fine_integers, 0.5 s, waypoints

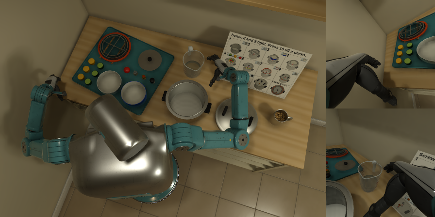R 425 -444 180, 7 50 -86, 99 -10 2, 96, tips 15 -29 112, 21 122 113, 4 123 114. L 418 350 202, 0 1 -100, -99 -17 0, 96, tips 15 12 123, 21 -106 124, 4 -106 125. Base. Camera -137 -198 1395, 30 1 -95, -11 -99 -5
42540,-44390,17978,-20353,-18472,-5714,9600,1500,-2931,11237,2118,12214,11344,393,12320,11418,41793,34968,20228,-23984,20171,126,9600,1518,1197,12310,2120,-10564,12425,408,-10618,12530,0,0,0

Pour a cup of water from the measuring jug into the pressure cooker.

48861,-44084,17552,-18733,-15648,-9018,9600,1519,-2943,11223,2111,12249,11324,394,12331,11404,41813,34977,20201,-23986,20174,123,9600,1518,1197,12310,2120,-10564,12425,408,-10618,12530,-4,0,-1
